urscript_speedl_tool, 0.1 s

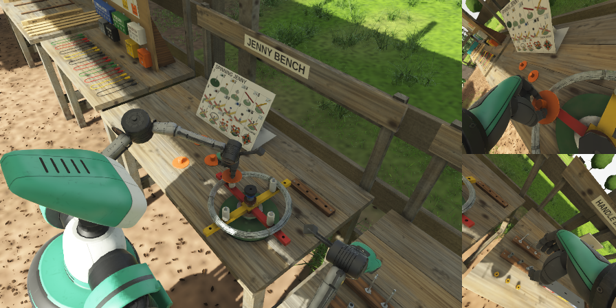R 302 796 435, 1 100 0, 74 -1 67, 50, tips 15 14 124, 21 79 126, 3 79 126, -13 80 122, -28 82 109. L 6 929 918, 0 100 -3, 13 -3 -99, 9, tips 16 -29 124, 15 -61 125, 6 -45 63, -10 -43 56, -22 -42 51. Base. Camera 1081, 0 67 74, 100 0 0

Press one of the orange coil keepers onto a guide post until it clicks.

speedl(in_tool([0.000, 0.000, 0.000, 0.00, 0.00, 0.00]), a=5) # right
rq_move(122) # right
set_thumb([0.000, 0.000, 0.000]) # right
set_index([0.000, 0.000, 0.000]) # right
set_middle([0.000, 0.000, 0.000]) # right
set_ring([0.000, 0.000, 0.000]) # right
set_little([0.000, 0.000, 0.000]) # right
speedl(in_tool([0.000, -0.001, -0.007, 0.00, 0.00, 0.00]), a=5) # left
rq_move(255) # left
set_thumb([-0.003, 0.099, 0.032]) # left
set_index([-0.017, -0.095, 0.037]) # left
set_middle([0.000, 0.000, 0.000]) # left
set_ring([0.000, 0.000, 0.000]) # left
set_little([0.000, 0.000, 0.000]) # left
set_base([0.000, 0.000, 0.00])
